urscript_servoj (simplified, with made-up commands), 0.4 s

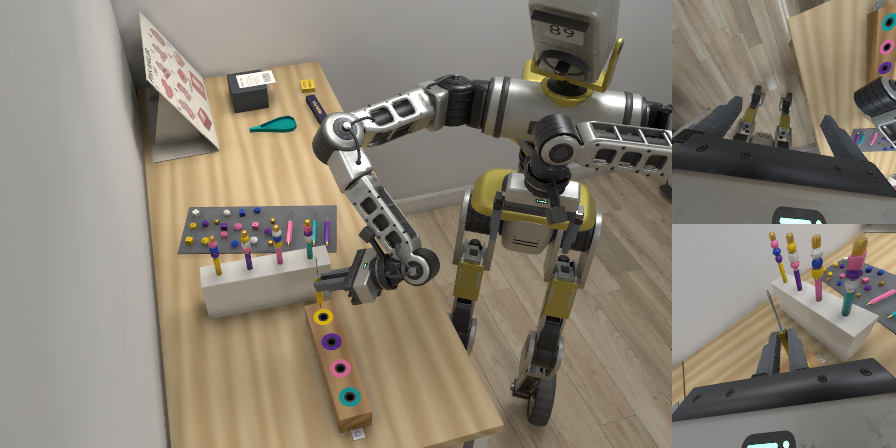R joints 99 42 -124 101 55 -115 -30, 447 -399 165, 4 -90 -43, -100 -1 -8, 12. L joints 116 7 -89 81 -65 98 -104, 403 -33 340, 0 0 -100, 0 -100 0, 110. Torso joints 464. Base. Camera 1224 -125 1113, -69 -21 -69, -28 96 -2
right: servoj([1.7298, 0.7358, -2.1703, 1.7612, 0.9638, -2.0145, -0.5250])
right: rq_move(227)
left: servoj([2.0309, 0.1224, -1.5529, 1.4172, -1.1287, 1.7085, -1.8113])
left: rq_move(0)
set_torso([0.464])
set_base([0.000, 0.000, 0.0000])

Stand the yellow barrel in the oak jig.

right: servoj([1.6635, 0.6491, -2.2314, 1.6783, 0.9750, -1.9986, -0.5388])
right: rq_move(254)
left: servoj([2.0332, 0.1222, -1.5507, 1.4131, -1.1262, 1.7122, -1.8137])
set_torso([0.463])
set_base([0.000, 0.000, 0.0003])
